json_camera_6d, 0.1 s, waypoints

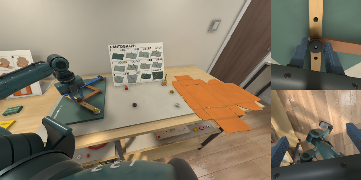R 482 282 152, 0 78 63, 17 62 -77, 110. L -322 48 509, 0 77 63, 66 -48 58, 31. Base. Camera 427, 0 -78 -63
{"right": {"position": [0.482, 0.282, 0.152], "rotation": [0.986, -0.104, 0.132, 0.168, 0.618, -0.768], "gripper": 0.110}, "left": {"position": [-0.322, 0.048, 0.509], "rotation": [-0.754, -0.416, 0.508, 0.657, -0.479, 0.582], "gripper": 0.031}, "base": [0.000, 0.000, 0.000]}

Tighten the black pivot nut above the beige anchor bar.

{"right": {"position": [0.482, 0.282, 0.152], "rotation": [0.986, -0.104, 0.132, 0.168, 0.618, -0.768], "gripper": 0.110}, "left": {"position": [-0.321, 0.049, 0.510], "rotation": [-0.976, -0.141, 0.165, 0.217, -0.617, 0.757], "gripper": 0.031}, "base": [0.000, 0.000, 0.000]}
